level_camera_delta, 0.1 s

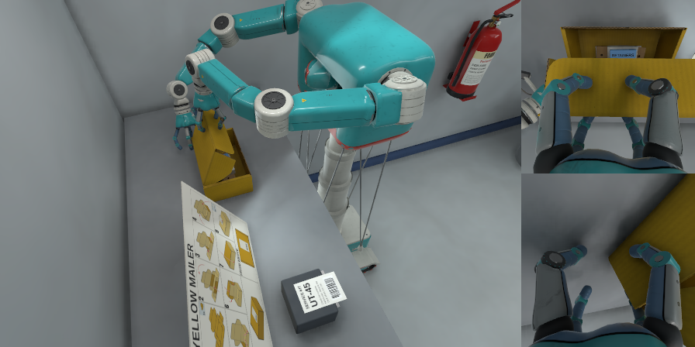R -322 851 914, 14 88 -46, 18 -48 -86, 80, tips 0 -46 123, 46 0 123, 0 47 123, -46 0 123. L -210 673 825, -7 100 -1, 89 5 -46, 63, tips 0 40 123, 37 0 122, 0 -37 122, -37 0 122. Base. Camera 891, -4 75 66, 100 6 0

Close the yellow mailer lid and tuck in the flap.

R500500500500500500499t500500500i500500500m500500500r500500500 L499503499499500501520t500506500i514500502m500486501r484500501 B500500500
